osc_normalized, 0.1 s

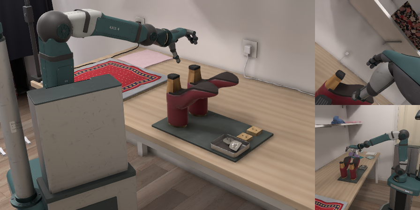R 224 -533 326, 15 -53 -84, 23 -81 55, 85, tips 16 -3 124, 21 97 125, 4 97 126. Base. Camera -1144 278 852, 81 -40 -43, -46 -89 -4

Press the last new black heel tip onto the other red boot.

done
